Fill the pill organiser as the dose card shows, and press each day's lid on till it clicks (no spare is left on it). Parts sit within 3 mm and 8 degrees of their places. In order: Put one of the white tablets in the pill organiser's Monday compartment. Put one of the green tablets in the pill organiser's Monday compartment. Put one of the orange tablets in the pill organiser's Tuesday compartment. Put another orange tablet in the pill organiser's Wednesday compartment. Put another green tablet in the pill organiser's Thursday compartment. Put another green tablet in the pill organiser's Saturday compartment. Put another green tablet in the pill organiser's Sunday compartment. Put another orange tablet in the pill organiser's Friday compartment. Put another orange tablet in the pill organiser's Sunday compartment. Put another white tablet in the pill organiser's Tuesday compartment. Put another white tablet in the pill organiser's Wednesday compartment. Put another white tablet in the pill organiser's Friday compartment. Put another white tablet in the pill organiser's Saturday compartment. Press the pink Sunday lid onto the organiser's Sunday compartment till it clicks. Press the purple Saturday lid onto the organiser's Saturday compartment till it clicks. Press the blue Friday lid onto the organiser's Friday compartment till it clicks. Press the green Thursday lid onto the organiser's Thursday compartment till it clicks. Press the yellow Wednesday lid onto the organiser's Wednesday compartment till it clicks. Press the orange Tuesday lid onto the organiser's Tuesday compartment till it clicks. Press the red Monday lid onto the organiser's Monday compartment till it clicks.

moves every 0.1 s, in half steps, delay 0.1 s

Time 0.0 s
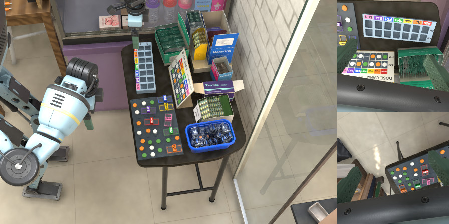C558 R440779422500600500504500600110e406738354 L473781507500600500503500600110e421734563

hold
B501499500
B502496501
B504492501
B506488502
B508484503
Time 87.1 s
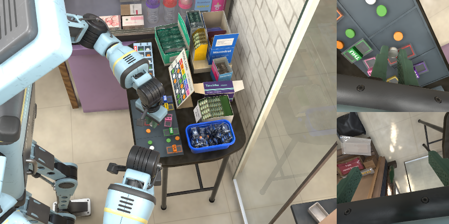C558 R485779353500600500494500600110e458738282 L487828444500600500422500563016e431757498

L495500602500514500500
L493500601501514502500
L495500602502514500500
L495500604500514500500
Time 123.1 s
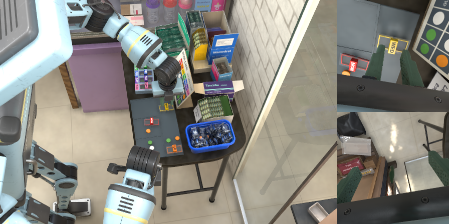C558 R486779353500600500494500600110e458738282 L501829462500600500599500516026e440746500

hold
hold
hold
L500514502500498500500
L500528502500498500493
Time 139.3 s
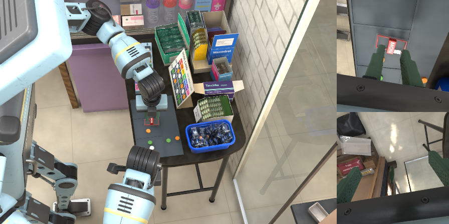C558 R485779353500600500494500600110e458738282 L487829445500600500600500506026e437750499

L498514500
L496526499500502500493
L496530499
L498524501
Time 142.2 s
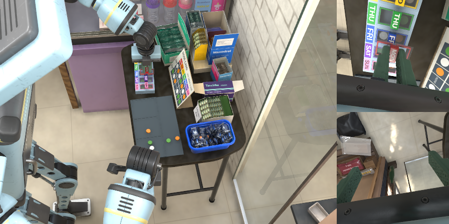C558 R485779353500600500494500600110e458738282 L480826506500600500600500507012e414733525

L489502611500498500500
L489504604
L490506590
L493506570
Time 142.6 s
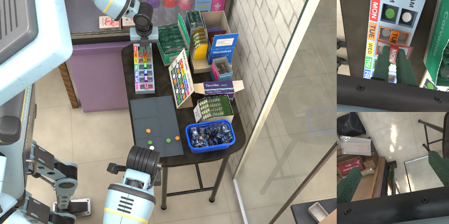C558 R485779353500600500494500600110e458738282 L477827530500600500600500508012e411732526

L495504538
hold
hold
hold
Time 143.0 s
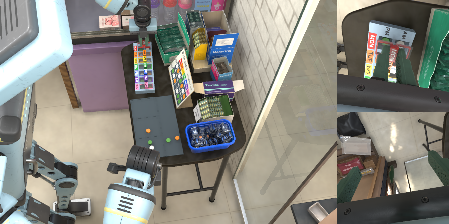C558 R485779353500600500494500600110e458738282 L476827537500600500600500507012e411732526

hold
L500512500
L500522498
L500520498
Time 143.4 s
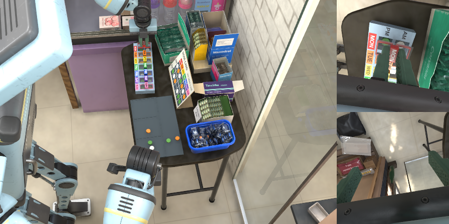C558 R485779353500600500494500600110e458738282 L476828537500600500600500507012e412733525

L502512500
L502510500
L500514500
L500522500
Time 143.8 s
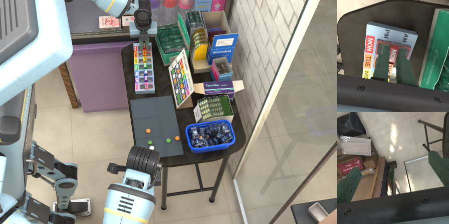C558 R485779353500600500494500600110e458738282 L477832537500600500600500508012e413736524

L500528500
L498528500500500500500
L499524498
L499524498
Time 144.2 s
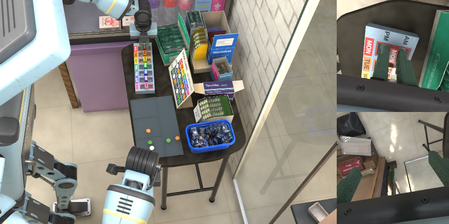C558 R485779353500600500494500600110e458738282 L477833537500600500600500508013e414737523

hold
L499522498
L499512498
L499502498500500500513
L499500498e501492502
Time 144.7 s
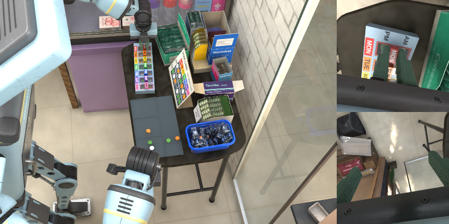C558 R485779353500600500494500600110e458739282 L477833537500600500600500508013e413736524

hold
hold
L498496500500500500524
L500474500
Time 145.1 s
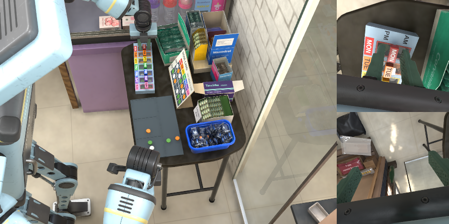C558 R485779353500600500494500600110e458738282 L477833537500600500600500508032e414735524

L500446502
L489422501
L479406501
L469404501
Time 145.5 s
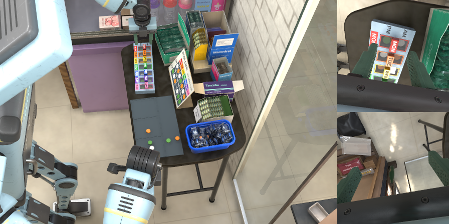C558 R486779353500600500494500600110e458738282 L475820537500600501600500508050e406726529

L463408501
L465422502
L473440502
L485470501
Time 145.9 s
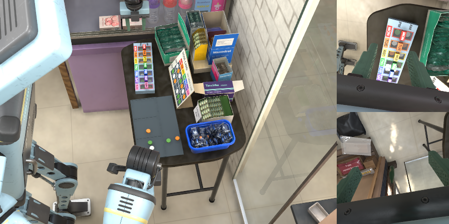C558 R485779353500600500494500600110e458738282 L468801537501600501600499508050e396715533

hold
hold
hold
hold
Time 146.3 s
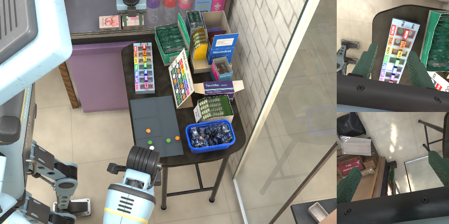C558 R485779353500600500494500600110e458738282 L467798537500600500600500508050e395714533

hold
L500500500
hold
hold
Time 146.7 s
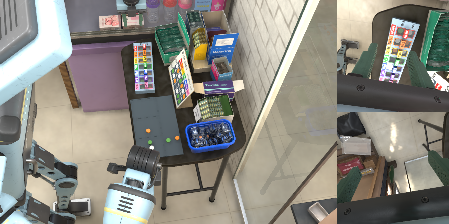C558 R485779353500600500494500600110e458738282 L467798537500600500600500508050e395714533

hold
hold
hold
hold
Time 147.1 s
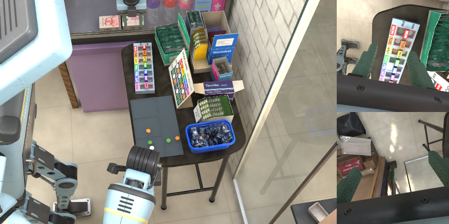C558 R485779353500600500494500600110e458738282 L467798537500600500600500508050e395714533

done
